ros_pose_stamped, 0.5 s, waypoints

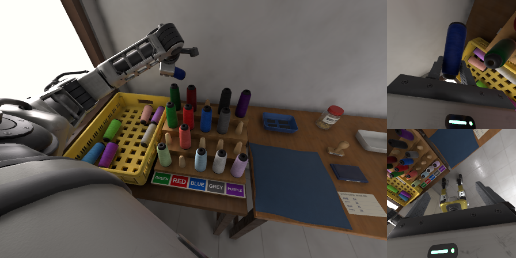R 396 -73 571, 0 0 -100, 0 -100 0, 110. L 537 462 296, 45 55 -71, -66 -33 -68, 39. Base. Head 34 48. Camera 105 44 585, 56 37 -74, 56 -83 0
right_pose: {position: {x: 0.3963, y: -0.0732, z: 0.5715}, orientation: {x: -1.000, y: 0.000, z: 0.000, w: 0.000}}
right_gripper: {position: 0.1100}
left_pose: {position: {x: 0.5368, y: 0.4624, z: 0.2961}, orientation: {x: -0.813, y: 0.439, z: -0.074, w: 0.376}}
left_gripper: {position: 0.0390}
base: {forward: 0.0000, left: 0.0000, turn_left: 0.000}
head: {pan: 0.593, tilt: 0.837}

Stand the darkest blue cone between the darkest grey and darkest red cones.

right_pose: {position: {x: 0.3962, y: -0.0733, z: 0.5715}, orientation: {x: -1.000, y: 0.000, z: 0.000, w: 0.001}}
left_pose: {position: {x: 0.5577, y: 0.3697, z: 0.3302}, orientation: {x: -0.579, y: 0.701, z: -0.014, w: 0.416}}
left_gripper: {position: 0.0307}
base: {forward: -0.0001, left: 0.0000, turn_left: 0.000}
head: {pan: 0.592, tilt: 0.836}
